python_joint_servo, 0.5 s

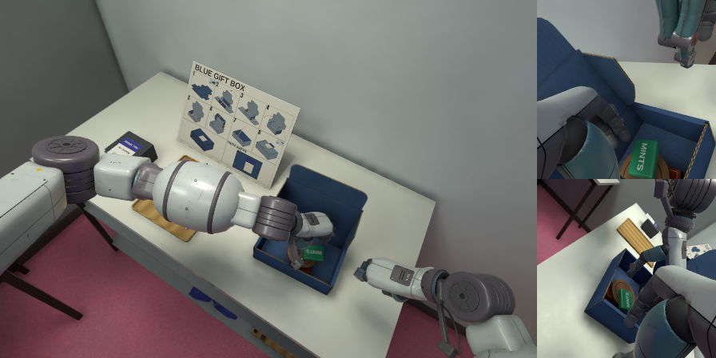R joints 59 58 -57 104 94 -59 -64, 634 -228 148, 25 2 -97, -3 100 1, 23, tips 21 28 153, 23 89 154, 8 54 93. L joints 73 33 -84 105 35 -61 53, 659 -42 97, 3 -1 -100, -88 47 -3, 57, tips 21 -19 153, 30 -97 155, 6 -97 154. Torso joints 552. Camera 264 -98 883, 53 28 -80, 54 -84 7
right.servo_j([1.024, 1.008, -0.991, 1.808, 1.634, -1.029, -1.116])
right.gripper.move(0.023)
right.move_thumb(0.021, 0.028, 0.153)
right.move_index(0.023, 0.089, 0.154)
right.move_middle(0.008, 0.054, 0.093)
left.servo_j([1.279, 0.573, -1.473, 1.838, 0.615, -1.064, 0.919])
left.gripper.move(0.057)
left.move_thumb(0.021, -0.019, 0.153)
left.move_index(0.030, -0.097, 0.155)
left.move_middle(0.006, -0.097, 0.154)
torso.move(0.552)

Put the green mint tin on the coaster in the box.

right.servo_j([1.023, 1.008, -0.992, 1.807, 1.635, -1.029, -1.118])
right.move_index(0.022, 0.089, 0.154)
left.servo_j([1.328, 0.580, -1.515, 1.771, 0.814, -0.878, 0.597])
left.gripper.move(0.071)
left.move_thumb(0.021, -0.012, 0.153)
left.move_index(0.030, -0.103, 0.155)
left.move_middle(0.006, -0.104, 0.154)
